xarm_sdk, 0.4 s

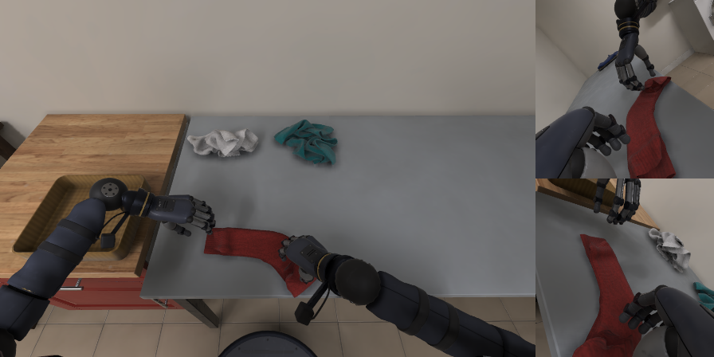R 334 -66 851, 7 5 -100, 78 61 9, 50, tips 15 13 124, 21 79 125, 4 79 125, -12 80 122, -28 82 109. L 418 184 877, 0 -34 -94, 0 94 -34, 50, tips 15 -15 124, 21 -79 126, 4 -79 125, -12 -79 122, -28 -82 109. Base. Head 0 52. Camera 125 0 1477, 62 0 -79, 0 -100 0
right.set_servo_cartesian([334.0, -65.9, 850.8, 174.9, 0.0, 128.0])
right.set_gripper_position(446)
right.move_thumb(15.4, 13.5, 124.2)
right.move_index(21.3, 78.8, 125.2)
right.move_middle(4.0, 79.0, 125.1)
right.move_ring(-12.4, 79.9, 121.7)
right.move_little(-27.6, 81.5, 109.1)
left.set_servo_cartesian([418.1, 184.4, 877.5, -160.2, 0.0, 179.9])
left.set_gripper_position(442)
left.move_thumb(15.2, -14.5, 123.9)
left.move_index(21.0, -79.5, 125.7)
left.move_middle(4.0, -79.5, 125.0)
left.move_ring(-12.3, -79.4, 121.8)
left.move_little(-27.9, -81.5, 109.3)
base.move(0.0, 0.0, 0.0)
head.move(0.1, 52.0)

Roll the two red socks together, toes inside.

right.set_servo_cartesian([318.8, -78.6, 861.6, 164.5, -0.1, 128.0])
right.set_gripper_position(440)
right.move_thumb(15.3, 14.0, 124.2)
right.move_index(21.3, 79.0, 125.2)
right.move_middle(4.1, 79.0, 125.0)
right.move_ring(-12.4, 79.5, 121.7)
right.move_little(-27.5, 81.7, 109.1)
left.set_servo_cartesian([418.0, 184.3, 877.7, -160.2, 0.0, 179.9])
left.move_thumb(15.3, -14.5, 123.9)
left.move_index(21.0, -79.7, 125.7)
left.move_middle(3.8, -79.7, 125.2)
left.move_ring(-12.2, -79.6, 121.8)
left.move_little(-27.9, -81.7, 109.3)
